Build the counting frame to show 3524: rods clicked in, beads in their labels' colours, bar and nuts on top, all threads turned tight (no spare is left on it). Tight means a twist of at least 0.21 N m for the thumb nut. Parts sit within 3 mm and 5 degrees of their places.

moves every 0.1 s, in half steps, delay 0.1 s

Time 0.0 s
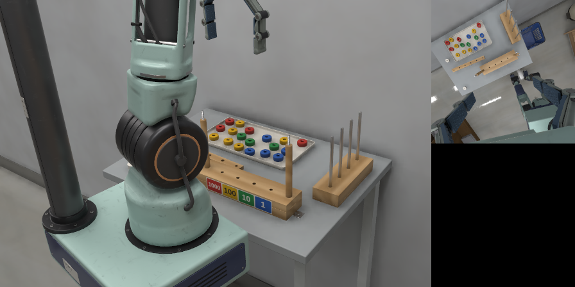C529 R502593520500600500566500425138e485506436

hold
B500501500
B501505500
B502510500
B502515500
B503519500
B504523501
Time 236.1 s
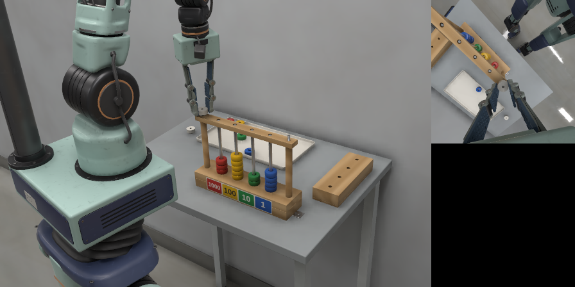C529 R481640551500600501402500479026e457508493

R500502500499522498500
hold
hold
R500502500500498500511
hold
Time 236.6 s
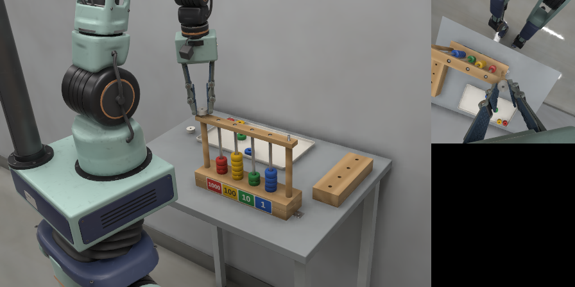C529 R481640551500600500400500497026e456508493

hold
hold
R499500498500476500500
R500500500500434500500
R500500500500406500500
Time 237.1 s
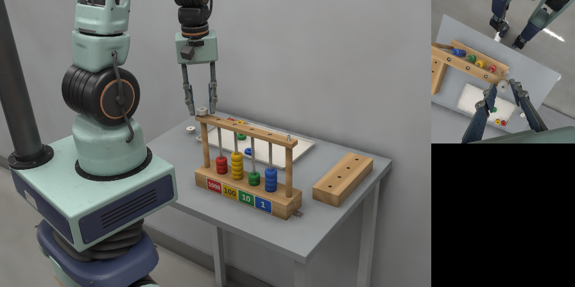C529 R481641550500600500402500483037e457508493

R500500500500396500500
R500500500500396500500
R500500500500396500500e516502491
R500500500500396500500
R502498499500396500500
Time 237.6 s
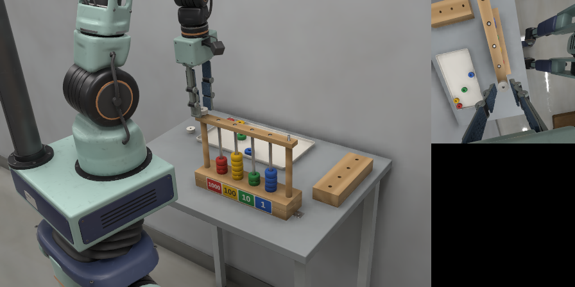C529 R481641551501600500459501409037e460509491

R500500500498396501500
R500500500498396501500
R500500500501396502500
R500500500501394502500
R500500500500396500500e522504490
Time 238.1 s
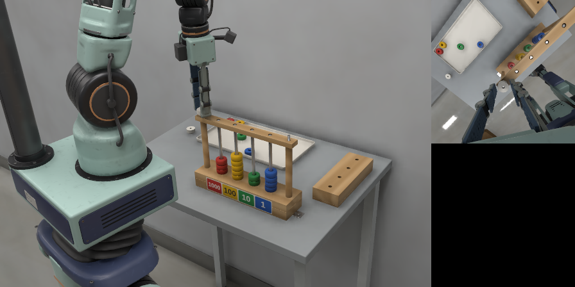C529 R481640550500600500554500416037e464509490

R501500502500396500500
R500500500500396500500
R500500500500396500500
R500500500500396500500
R500500500500396500500e531510486
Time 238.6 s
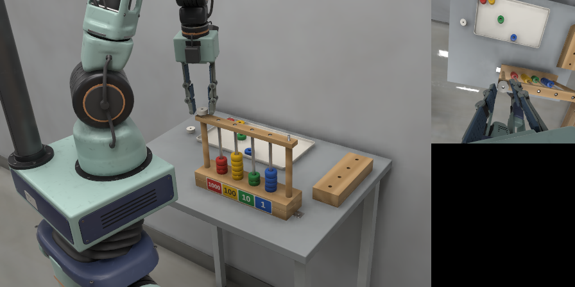C529 R481640550500600500600500499037e470511487

R500500500500396500500
R500500500500396500500
R500500500500396500500
R500500500500396500500
R500500500500396500500e553524480
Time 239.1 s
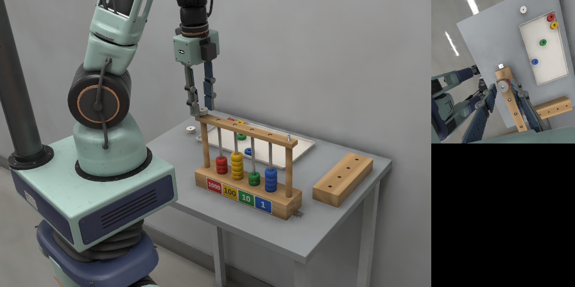C529 R481640550500600500555500584037e479514483

R500500500500396500500
R502500499500396500500
R500500500500396500500
R500502500500396500500
R500502500500396500500
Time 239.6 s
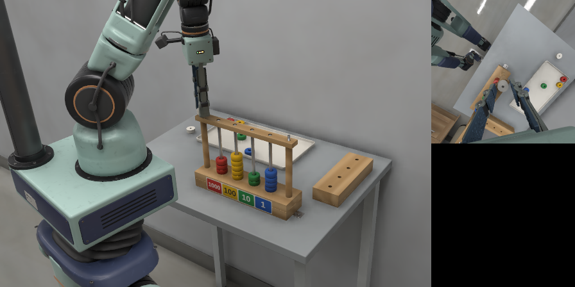C529 R481640550500600500460500592037e495523478

R500500500500396500500
R500500500500396500500
R500500500500420500500
R500500500500460500500
hold
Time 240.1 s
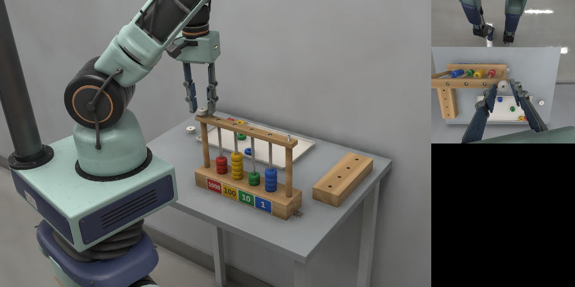C529 R481640550500600500405500531037e505533475

hold
R500500500500502500478
hold
hold
hold
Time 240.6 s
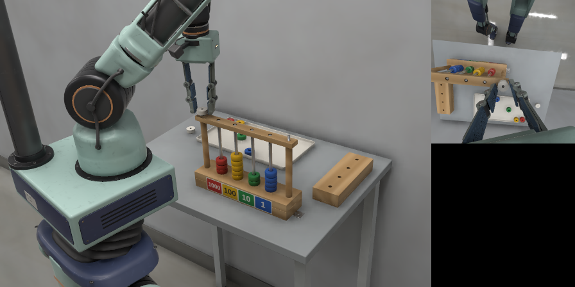C529 R480640550500600500404500530027e505532475

hold
hold
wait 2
R500502500500544500500
R500502500500588500500e465464510
R500502500500604500500
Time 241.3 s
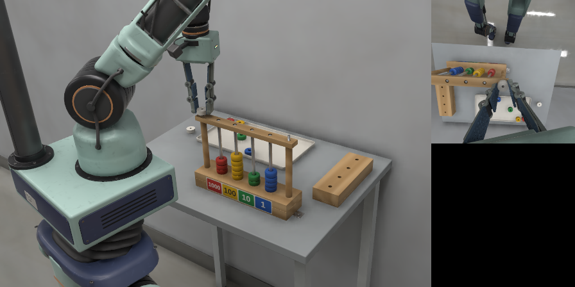C529 R481640550500600500414500550026e501529476

R500502500500604500500
R500502500500604500500
R498502501500604500500
R498502501500604500500
R498502501498606501500
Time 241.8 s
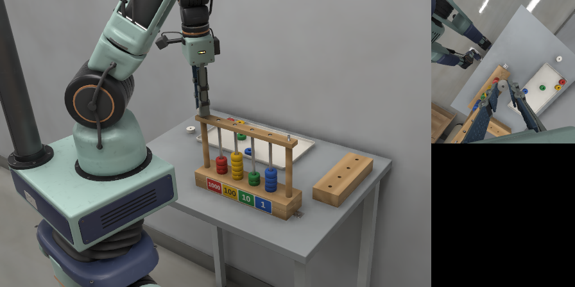C529 R481640550500600501494499600026e487518480

R498502501498606501500
R498502501499604498500
R499502503499604498500
R499502503500604500500e466488516
R499502503500604500500
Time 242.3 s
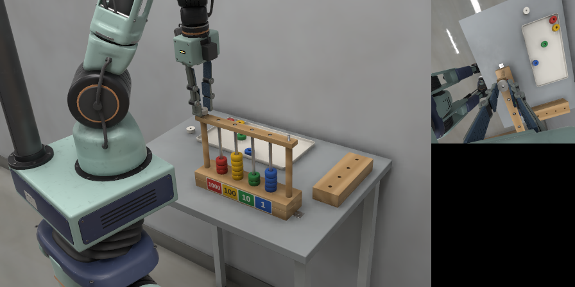C529 R481640550500600500581500559026e474512485

R499502503500604500500
R499502503500604500500
R499502503500604500500
R499502503500604500500
R500502504499604498500
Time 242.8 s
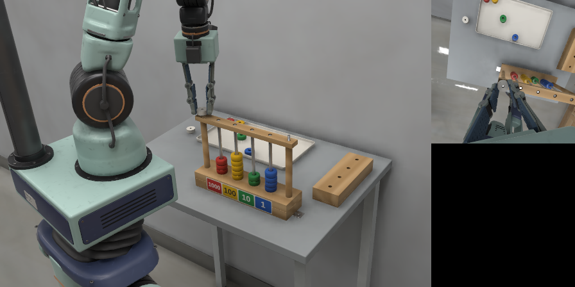C529 R480640550500600500594500465026e466510489

R502502504499604498500
R501502502500604500500e489498506
R501502502500604500500
R501502502499602498500
R501502502499604498500
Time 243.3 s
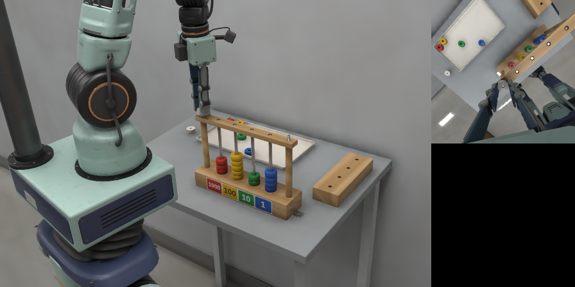C529 R480640550500600500523500403026e461509491

R503502501500604500500
R503502501500604500500
R503502501499604498500
R502502499499604498500
R502502499499604498500
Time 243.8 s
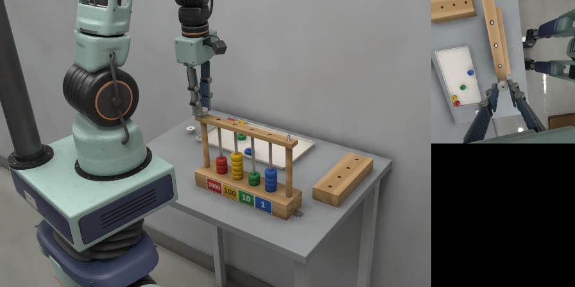C529 R480640551500600500431500428026e458508493

R502502499500604500500
R502502499500598500500
R502502499499562498500
hold
hold
